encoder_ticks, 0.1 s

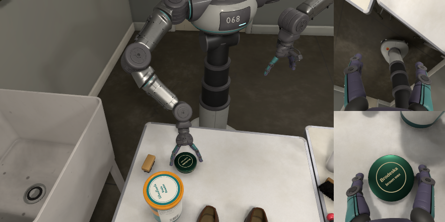R joints 67 53 68 91 22 43 2, 395 -277 25, 57 -13 -81, -17 -98 3, 83, tips 0 -50 96, 8 52 96, -8 50 96. L joints 119 32 59 122 105 66 -10, 276 97 220, 0 0 -100, 0 -100 0, 83, tips 0 50 96, 8 -49 97, -8 -49 97. Torso joints 322. Camera 868 -416 766, -69 13 -71, 27 96 -8
2806,2651,2825,3084,2303,2533,2065,83,0,-50,96,8,52,96,-8,50,96,3402,2417,2721,3434,3237,2799,1929,83,0,50,96,8,-49,97,-8,-49,97,322

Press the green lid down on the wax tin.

2820,2660,2822,3100,2315,2543,2055,83,0,-49,96,8,50,97,-8,49,97,3402,2417,2721,3434,3237,2799,1929,83,0,50,96,8,-49,97,-8,-49,97,322
